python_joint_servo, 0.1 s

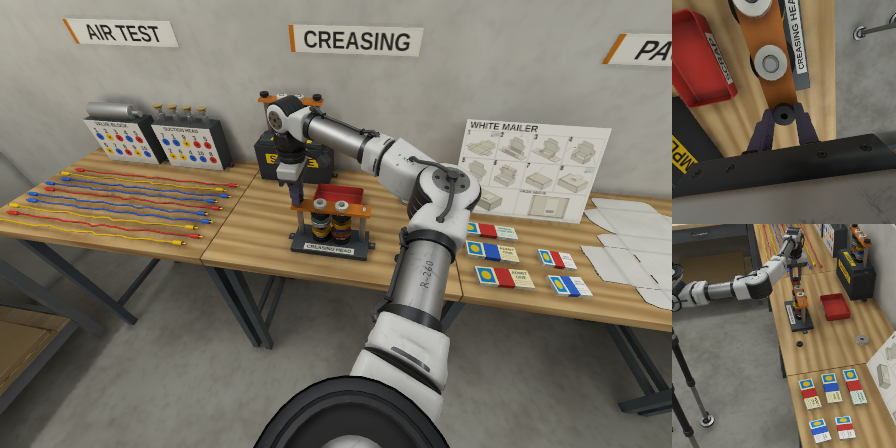R joints 23 99 -86 84 98 -95 -27, 780 191 1017, 0 0 -100, -100 3 0, 27. Torso joints 668. Base. Head 8 45. Camera 251 11 1462, 70 10 -71, 14 -99 0
arm.servo_j([0.407, 1.723, -1.502, 1.473, 1.718, -1.654, -0.464])
arm.gripper.move(0.027)
torso.move(0.668)
base.move(0.000, 0.000, 0.000)
head.move(0.138, 0.785)

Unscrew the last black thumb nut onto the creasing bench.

arm.servo_j([0.407, 1.726, -1.497, 1.472, 1.719, -1.658, -0.478])
arm.gripper.move(0.000)
